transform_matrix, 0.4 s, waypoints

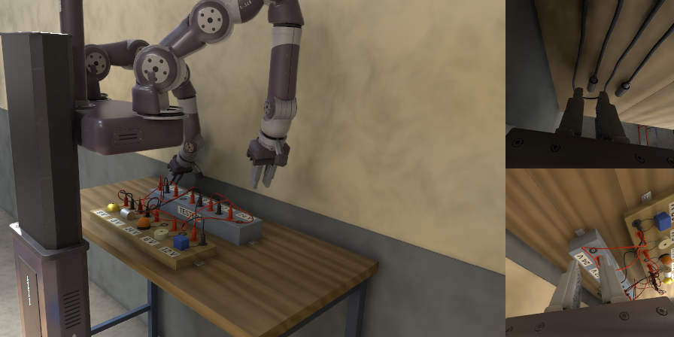R 288 -313 1037, 13 36 -93, -94 33 -1, 27. L 460 330 860, -2 61 -79, -100 -3 0, 20. Base. Camera -512 -1049 1348, 70 67 -25, 70 -71 5
right matrix: -0.301 -0.945 0.130 0.288 -0.875 0.328 0.355 -0.313 -0.378 -0.007 -0.926 1.037; gripper: 0.027
left matrix: 0.027 -0.999 -0.019 0.460 -0.790 -0.033 0.612 0.330 -0.613 -0.001 -0.790 0.860; gripper: 0.020
base: 0.000 0.000 0.000

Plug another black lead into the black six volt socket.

right matrix: -0.301 -0.945 0.130 0.288 -0.876 0.328 0.355 -0.313 -0.378 -0.007 -0.926 1.037
left matrix: 0.027 -0.999 -0.023 0.460 -0.703 -0.035 0.710 0.332 -0.710 -0.002 -0.704 0.838
